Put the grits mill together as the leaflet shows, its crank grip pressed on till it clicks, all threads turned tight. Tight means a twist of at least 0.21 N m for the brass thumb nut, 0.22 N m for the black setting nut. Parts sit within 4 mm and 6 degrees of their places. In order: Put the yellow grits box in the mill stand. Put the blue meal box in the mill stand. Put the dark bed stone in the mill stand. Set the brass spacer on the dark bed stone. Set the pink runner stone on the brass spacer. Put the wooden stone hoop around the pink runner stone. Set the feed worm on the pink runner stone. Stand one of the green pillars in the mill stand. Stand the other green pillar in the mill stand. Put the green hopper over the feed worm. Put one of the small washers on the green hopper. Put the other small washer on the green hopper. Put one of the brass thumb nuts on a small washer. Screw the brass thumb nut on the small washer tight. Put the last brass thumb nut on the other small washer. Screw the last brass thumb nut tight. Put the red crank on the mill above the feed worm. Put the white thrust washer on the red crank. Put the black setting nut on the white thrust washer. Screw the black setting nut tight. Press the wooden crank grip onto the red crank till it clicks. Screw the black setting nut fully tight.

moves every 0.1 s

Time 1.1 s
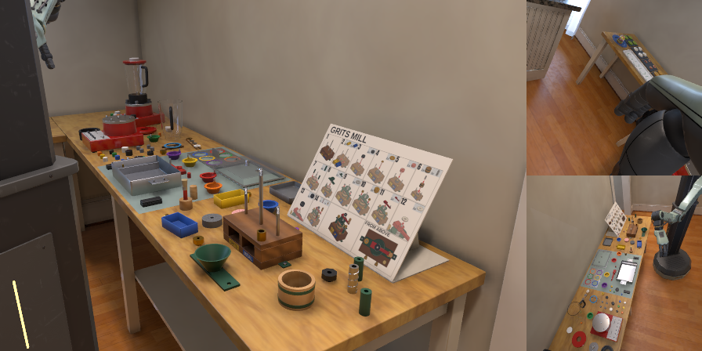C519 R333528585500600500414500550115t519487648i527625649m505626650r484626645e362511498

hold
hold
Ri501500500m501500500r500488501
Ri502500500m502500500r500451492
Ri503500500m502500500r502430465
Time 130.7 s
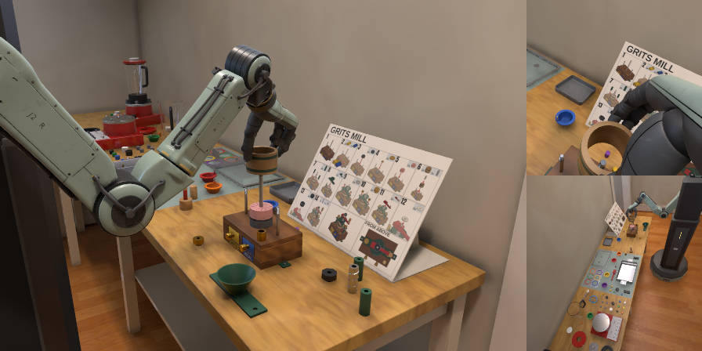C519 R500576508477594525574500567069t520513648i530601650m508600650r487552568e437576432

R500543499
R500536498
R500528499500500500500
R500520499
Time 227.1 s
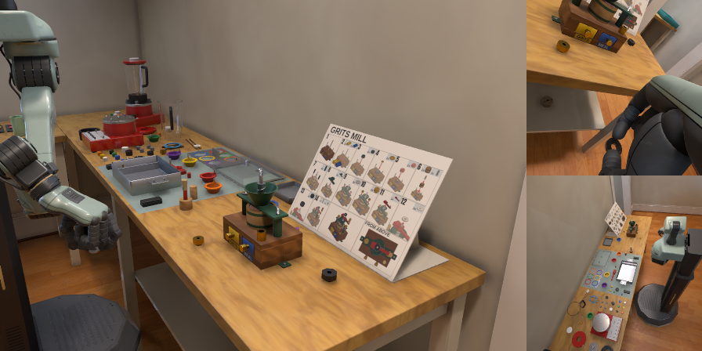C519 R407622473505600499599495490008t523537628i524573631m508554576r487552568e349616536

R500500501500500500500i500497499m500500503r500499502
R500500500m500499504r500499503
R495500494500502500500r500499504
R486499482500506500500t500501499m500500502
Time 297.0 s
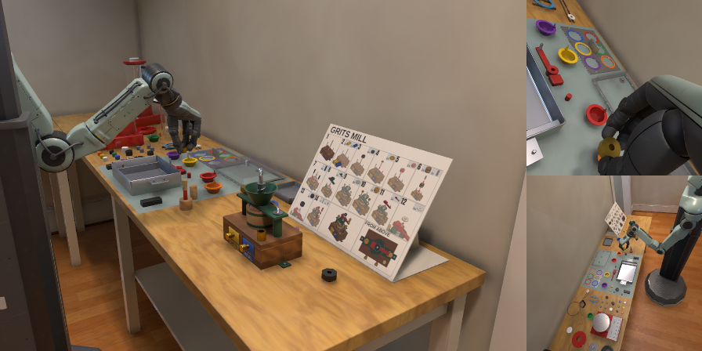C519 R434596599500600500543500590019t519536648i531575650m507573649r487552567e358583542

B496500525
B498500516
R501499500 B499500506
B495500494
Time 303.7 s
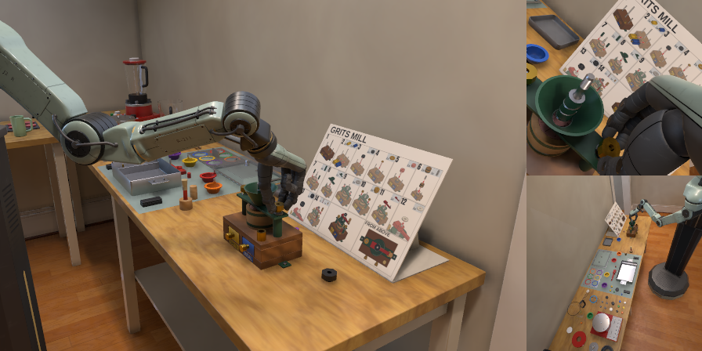C519 R509600491500600501574500567020t519536649i531575650m509573650r487552567e408560484

R500500500500508500500t502511497
R500500500500513500500
R499500500500517500500
R500500500500519500500
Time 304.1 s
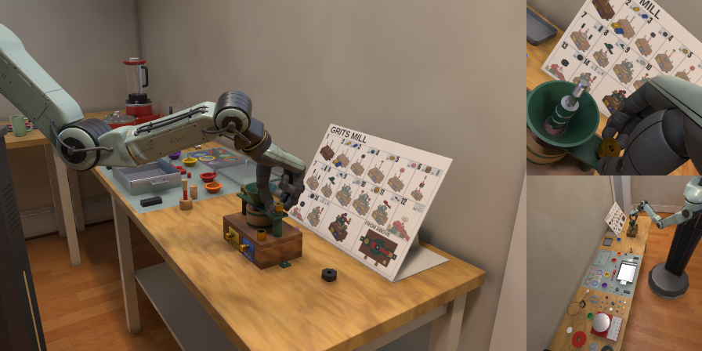C519 R509600491500600502587499550019t519536648i531575650m509573650r487552567e405564486

R500500500500519500500
R499500500500519500500
R499500500500519500500
R500500500499518500500
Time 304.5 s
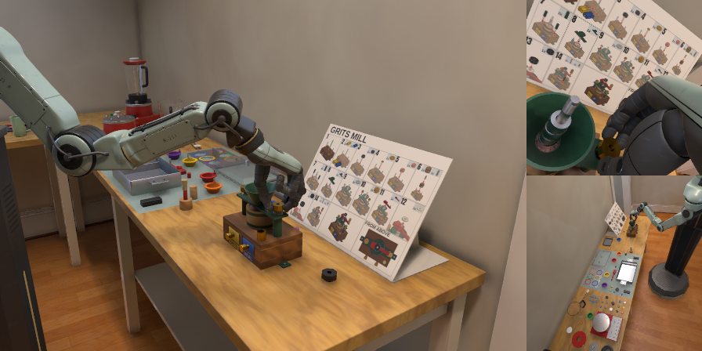C519 R509600491500600502597499523019t519536648i531575650m509573650r487552567e400568490

R500500501499517500500
R500500501500513500500
R500500500500509500500t502509498i499494498m500498499
R500500500500505500500t501503500i500498500m500499500
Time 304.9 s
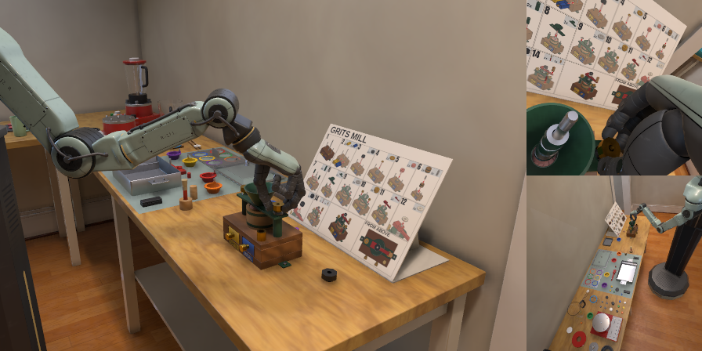C519 R509600491501600502600499505020t519535649i531575650m509573650r487552567e398570493

Rt500499500i500501500m500501500
R500501500501498501500
R500501500502493501500t500499500i500501500m500501500
R500501500504489502500i500501500m500502500
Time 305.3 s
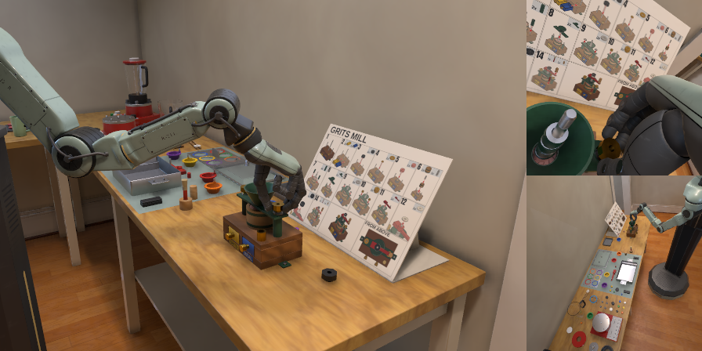C519 R509601492499600504599500511023t518533649i531576650m508574650r487552567e398569492

R501501499506486502500t500497500i500503500m500504500
R501501499507485502500t501494500i500507500m500510500r500498504
R501500499507484502500m500510500r500497507
R501500499507484502500t501497500m500505500r500497508
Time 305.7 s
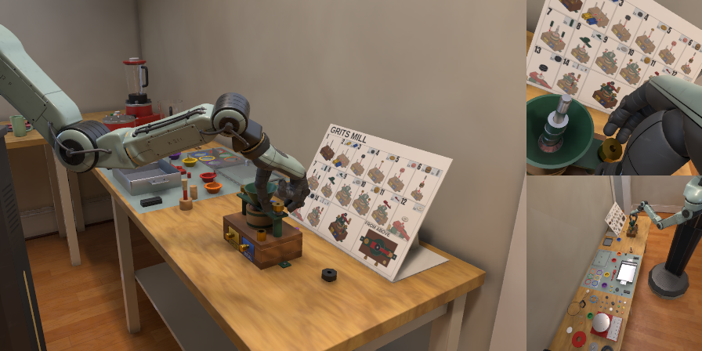C519 R509601492494599513594501534037t519528649i531583650m508585650r487549572e403565487

R501500498507485502500t500501500r500499507
R500499499506487502500t500501500r500500505
R500499499505490501500r500500504
R501500500504493501500
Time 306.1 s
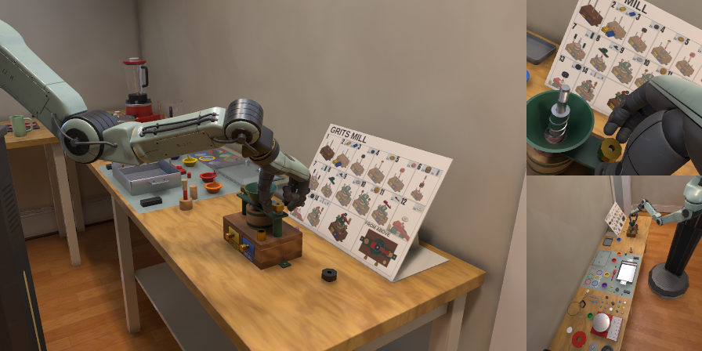C519 R509601492488597520586500551036t519528649i531583650m508584650r487549579e409558482

R501500501503495501500
R504499503
R507500506500499500500
R505500507
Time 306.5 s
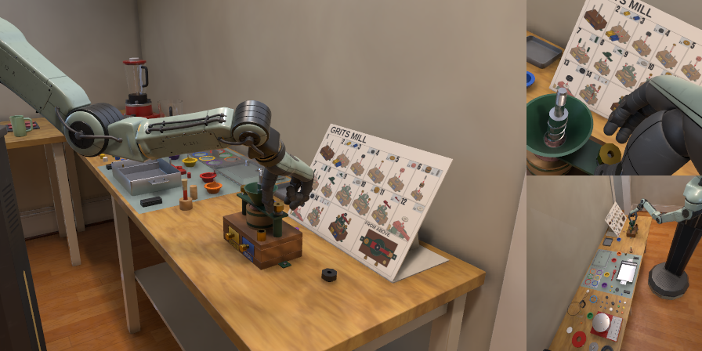C519 R511601493487597521584500554040t519524649i531583650m508584650r487549580e413554481

R502500507
R500501509t501506499
R501501510t502507499
R503501509t502509499
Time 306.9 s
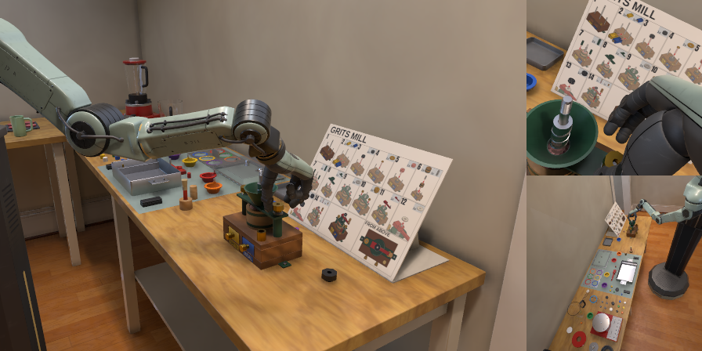C519 R511601496487597521584500554042t520523649i531583650m508584650r487549580e413554482

R505500508t501510498
R507500507t500512498
R509500505t499513498
R510499503t497513498
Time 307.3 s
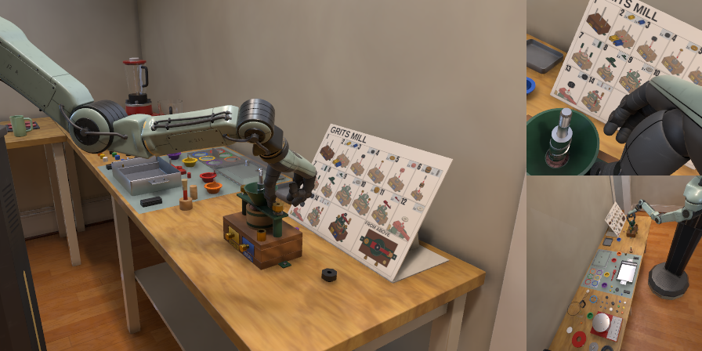C519 R513601499487597521584500554037t525527649i531583650m508584650r487549580e414553484

R510500500
R511500497t493508498
R509500495t491503499
R507501493t490498500
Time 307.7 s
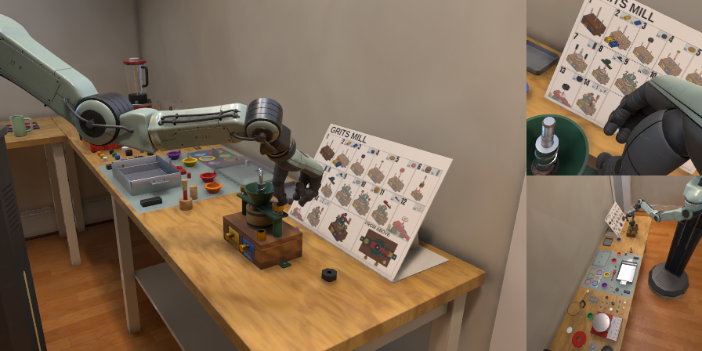C519 R517601499487597521584500554026t522539646i531583650m508584650r487549580e417549484

R506501492t492495501
R504501491t493492502
R502501491t495490502
R499502490t496489502
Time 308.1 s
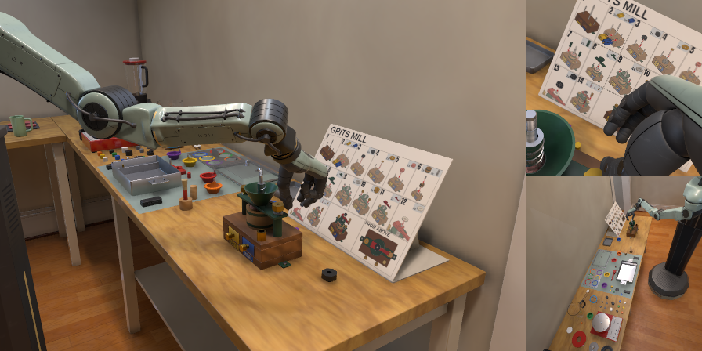C519 R519601496487597521584500554028t516537647i531583650m508584650r487549580e420545482

R497502490t498488502
R496502491t500487502
R494501493t503488501
R493501495t504491501
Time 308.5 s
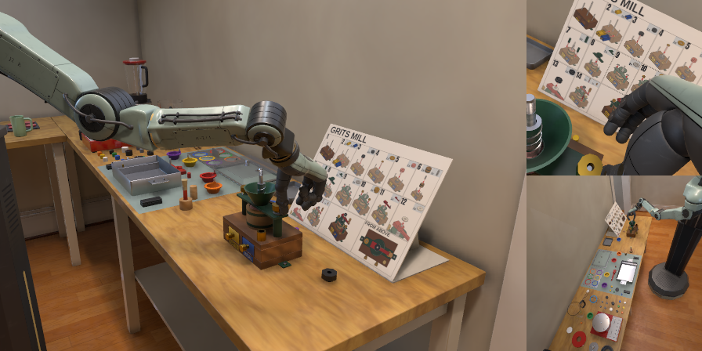C519 R518601492487597521584500554038t514527649i531583650m508584650r487549580e419545480

R492500496t505494501
R491500498t506496501
R491501500t506498500
R491501502t506500500
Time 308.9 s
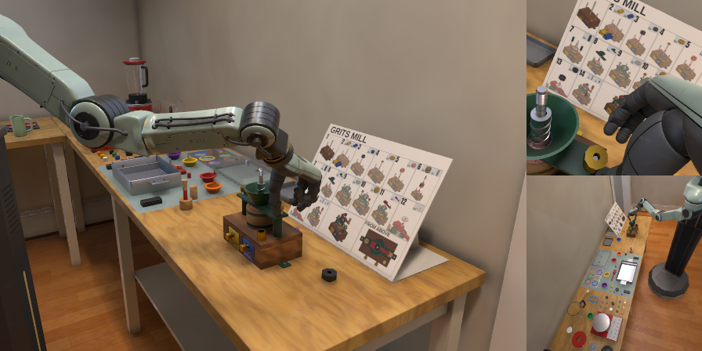C519 R515601491487597521584500554042t517523649i531583650m508584650r487549580e416549480

R491501503t506502500
R493500505t505503500
R494500507t505504500
R496500508t504505500
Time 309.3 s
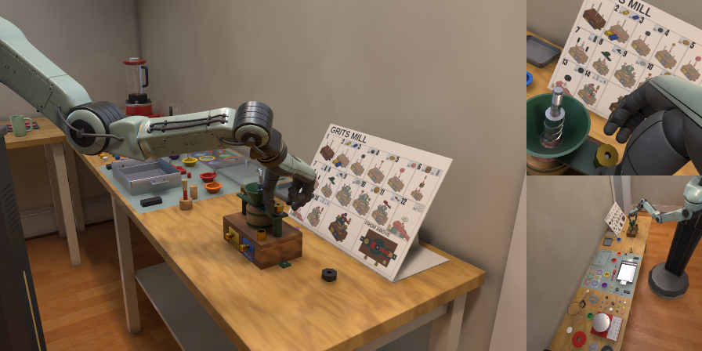C519 R512601493487597521584500554042t520523649i531583650m508584650r487549580e413553481

R497500509t503506500
R499500509t502507499
R501500509t502508499
Rt501509499
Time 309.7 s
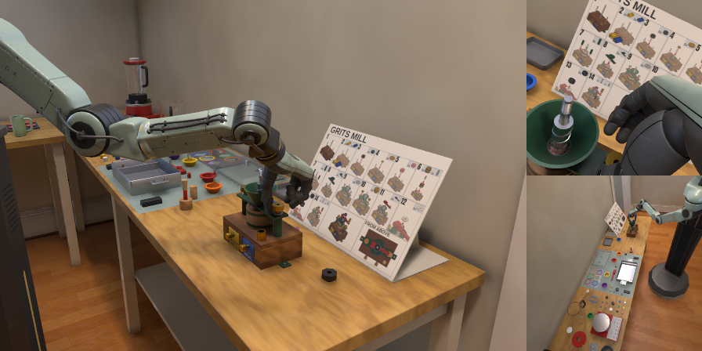C519 R511601496487597521584500554040t522525649i531583650m508584650r487549580e413555483

Rt500509499
Rt499509499
Rt498508498
Rt497508498
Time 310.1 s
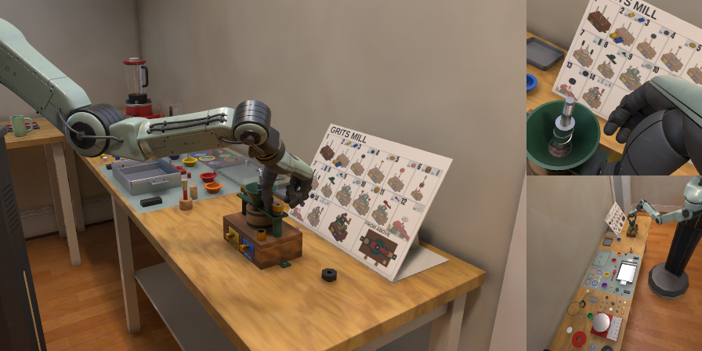C519 R511602496487597521584500554038t523527649i531583650m508584650r487549580e412555483

R503499501t496508498
R504499503
R506499505t496509498
R508499505t495509498
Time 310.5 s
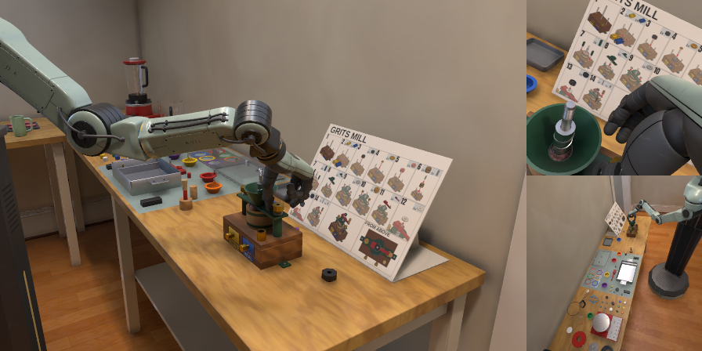C519 R512602498487597521584500554037t522528649i531583650m508584650r487549580e413554483

R510499504
R510500502t494506499
R510500499
R510500496t493503499
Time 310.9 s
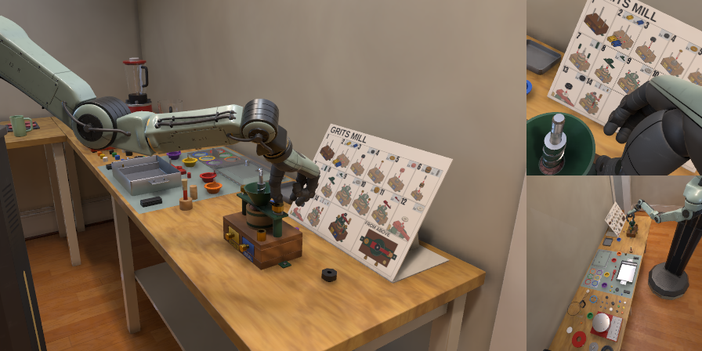C519 R516601500487597521584500554028t522536647i531583650m508584650r487549580e416551484

R509500495t492499500
R507501493t493496501
R505501492t494493501
R503501491t495491501
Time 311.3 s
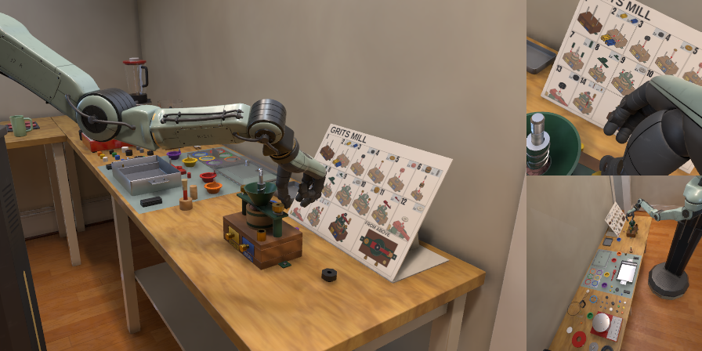C519 R519601497487597521584500554027t517538647i531583650m508584650r487549580e419546483

R501501490t496489501
R499502490t498488502
R497502491t500487502
R495502492t502487502
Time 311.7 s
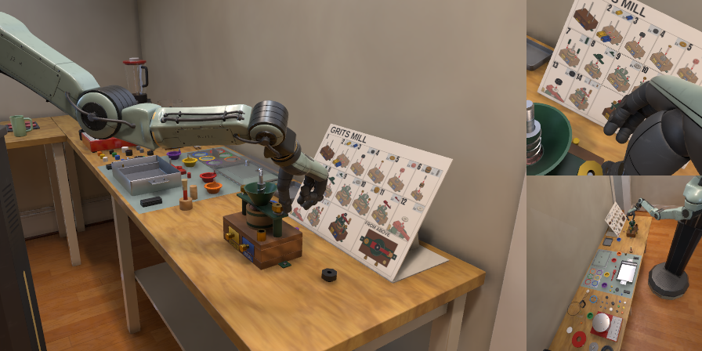C519 R519601494487597521584500554034t514531648i531583650m508584650r487549580e420545481

R494501493t504488502
R493501494t505491501
R492501496t506494501
R491501499t506497501
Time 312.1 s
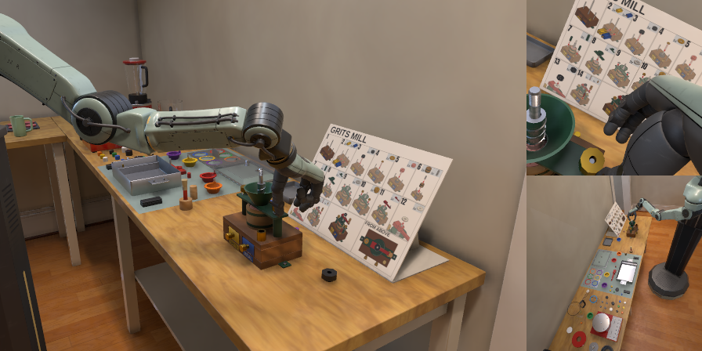C519 R516602491487597521584500554042t516523649i531583650m508584650r487549580e418547480

R491500500t506499501
R491500502t506501500
R492500504t505503500
R494500505t503505499
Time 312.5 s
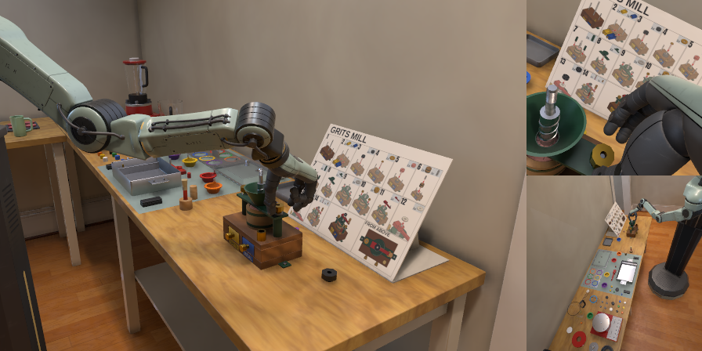C519 R513601492487597521584500554043t521522650i531583650m508584650r487549580e414552480

R495500506t502506499
R496500507t502506499
R498500509t501507499
R500500509t501507499
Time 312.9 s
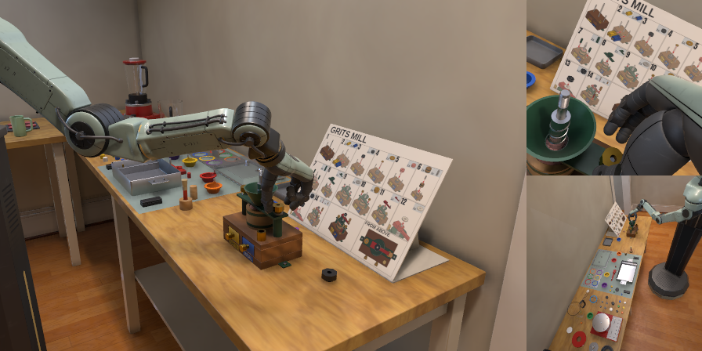C519 R511602495487597521584500554041t521524649i531583650m508584650r487549580e413554482

R502500509t501508499
R504500508t501509499
R506500507t500510499
R508499505t498510499
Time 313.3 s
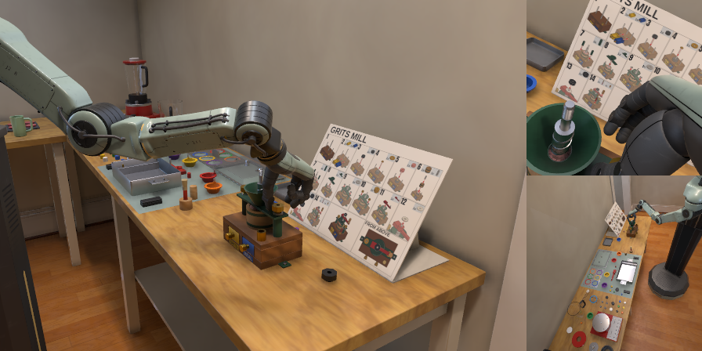C519 R512602498487597521584500554038t523527649i531583650m508584650r487549580e413554483

R509499503
R510499501t495508499
R511500499t493507499
R511500496t492505499
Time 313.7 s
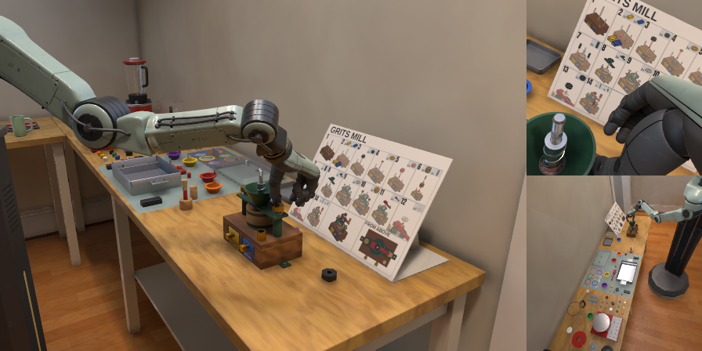C519 R516602500487597521584500554030t525535648i531583650m508584650r487549580e416551484

R509500494t490502499
R507501492t490498499
R505501490t491494500
R503501489t492491501
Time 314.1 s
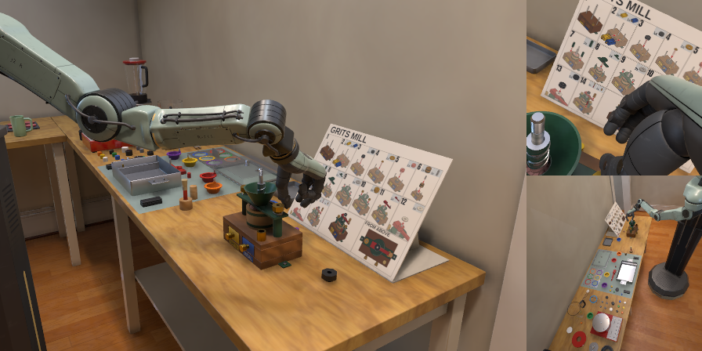C519 R519601497487597521584500554025t518539647i531583650m508584650r487549580e419547483

R502501489t494488502
R499502490t496487502
R497502491t499486502
R495501492t502487501
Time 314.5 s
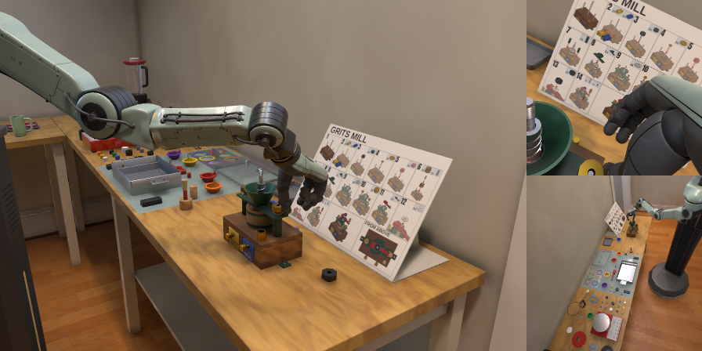C519 R519602493487597521584500554035t512530648i531583650m508584650r487549580e420545481

R494500493t504490501
R493500494t506493501
R492501496t506496501
R491501498t506497501
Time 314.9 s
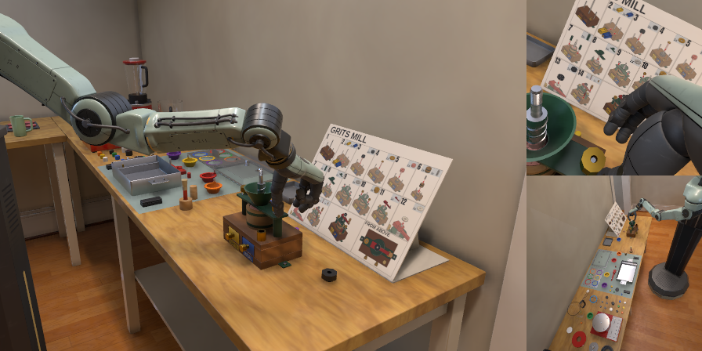C519 R516602491487597521584500554042t516523649i531583650m508584650r487549580e417548480

R491500500t506499501
R492500502t506501501
R493500504t504504500
R494500505t503505500
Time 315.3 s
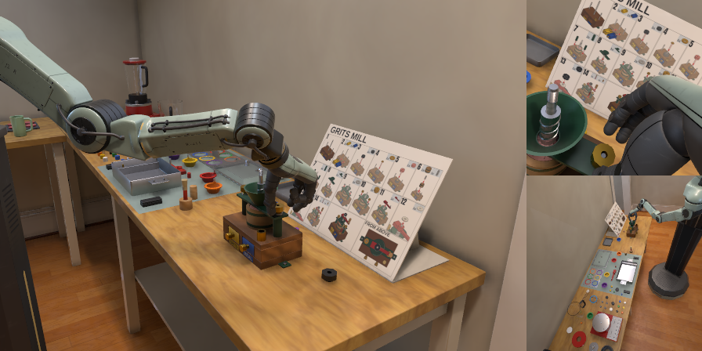C519 R513602492487597521584500554042t520522650i531583650m508584650r487549580e414552480

R495500506t502506499
R497500508t502507499
R499500509t502507499
R501499509t501508499
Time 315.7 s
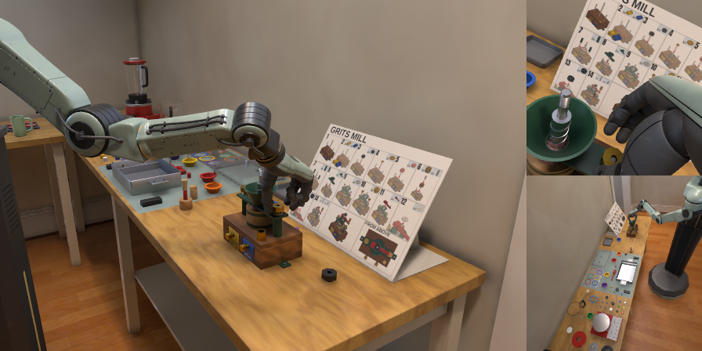C519 R511602495487597521584500554041t521524649i531583650m508584650r487549580e412554482

R503500509
R505500508t500509499
R506499506t500510498
R508499505t499511498
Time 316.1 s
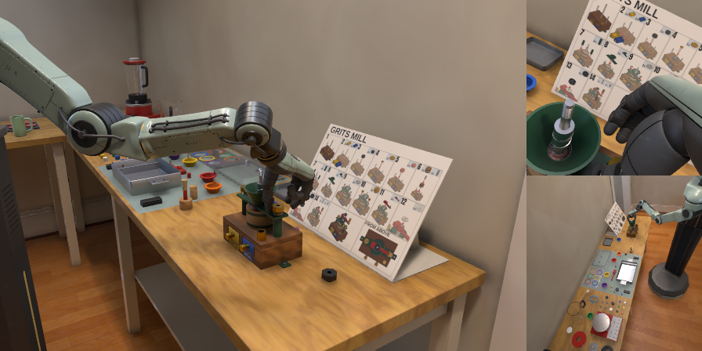C519 R512602498487597521584500554041t522523649i531583650m508584650r487549580e413554483

R509499504t498512498
R508499503t497514498
Rt496516497
Rt495517497
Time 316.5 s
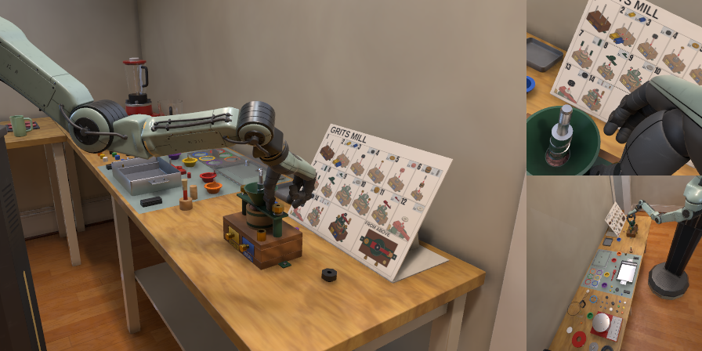C519 R513602499486597521584500554042t524523649i531583650m508584650r487549580e414553484

Rt494518497
Rt493519497
Rt493520496
Rt492520496
